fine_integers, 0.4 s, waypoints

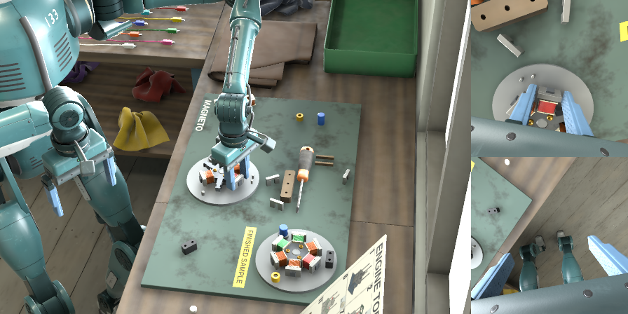R 408 -84 256, 0 0 -100, 0 -100 0, 110. L 408 292 46, 1 1 -100, 15 -99 0, 38. Base. Camera 1441 -524 1301, -58 46 -67, 65 76 -5
40821,-8400,25622,31415,-3,0,11000,40750,29156,4573,-31275,-2432,-148,3828,0,0,0

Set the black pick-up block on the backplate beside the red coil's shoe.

40812,-8403,25629,31416,-1,3,11000,42558,23922,8209,-31283,-2455,-152,4428,-1,-6,0
